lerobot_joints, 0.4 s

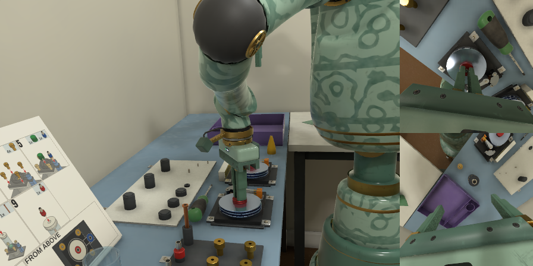R joints 104 28 -101 103 -111 97 -127, 434 -88 295, -1 2 -100, 15 99 2, 110. L joints -3 77 -47 133 61 -77 -40, 194 331 47, 0 0 -100, 85 -52 0, 8. Torso joints 418. Base. Camera -216 918 380, 64 -73 -25, -76 -64 -7
{"right_j1.pos": 104.0, "right_j2.pos": 27.5, "right_j3.pos": -100.7, "right_j4.pos": 103.0, "right_j5.pos": -110.9, "right_j6.pos": 97.3, "right_j7.pos": -127.2, "right_grip.pos": 100, "left_j1.pos": -2.9, "left_j2.pos": 76.6, "left_j3.pos": -47.2, "left_j4.pos": 132.7, "left_j5.pos": 60.8, "left_j6.pos": -76.7, "left_j7.pos": -40.0, "left_grip.pos": 7, "t1.pos": 417.9, "forward.pos": 0.0, "left.pos": 0.0, "turn_left.pos": 0.0}

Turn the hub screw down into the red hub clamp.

{"right_j1.pos": 104.0, "right_j2.pos": 27.5, "right_j3.pos": -100.7, "right_j4.pos": 102.9, "right_j5.pos": -110.9, "right_j6.pos": 97.3, "right_j7.pos": -127.2, "right_grip.pos": 100, "left_j1.pos": -0.7, "left_j2.pos": 76.9, "left_j3.pos": -49.7, "left_j4.pos": 132.7, "left_j5.pos": 60.6, "left_j6.pos": -76.4, "left_j7.pos": -64.7, "left_grip.pos": 0, "t1.pos": 417.8, "forward.pos": 0.0, "left.pos": -0.1, "turn_left.pos": 0.0}
